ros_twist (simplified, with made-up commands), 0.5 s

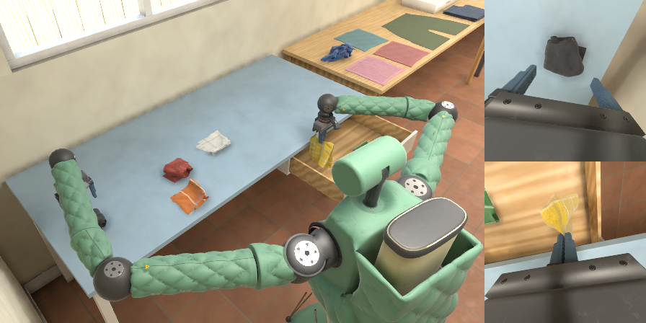R 636 -337 860, 0 0 -100, -20 98 0, 2. L 756 762 941, 0 0 -100, -20 98 -1, 105. Base. Camera -438 757 2031, 64 -39 -66, -52 -85 -1

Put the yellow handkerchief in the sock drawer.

right_twist: {linear: {x: 0.009, y: -0.043, z: -0.119}, angular: {x: 0.01, y: 0.01, z: 0.00}}
right_gripper: {position: 0.000}
left_twist: {linear: {x: 0.000, y: 0.000, z: 0.000}, angular: {x: 0.00, y: 0.00, z: 0.00}}
left_gripper: {position: 0.105}
cmd_vel: {linear: {x: 0.000, y: 0.000}, angular: {z: 0.000}}
